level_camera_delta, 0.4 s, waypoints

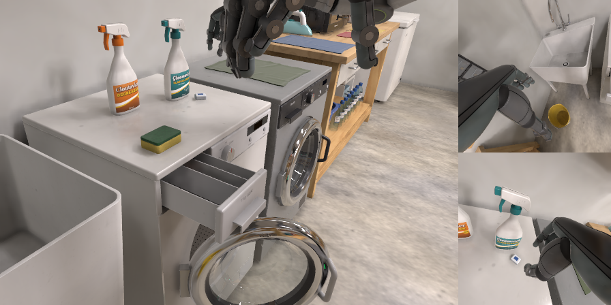R -34 254 1150, -21 98 -5, -50 -6 86, 30, tips 18 23 148, 18 89 149, 7 52 89, -12 48 79, -26 46 71. L 78 78 340, 0 100 0, 98 0 22, 114, tips 18 13 147, 25 -124 148, 5 -124 149, -15 -125 145, -33 -123 122. Camera 1291, 2 49 87, 100 -4 0

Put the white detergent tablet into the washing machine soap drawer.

R451488527497529502501t500500500i500500500m500500500r500500501l500500500 L500500500500500500500
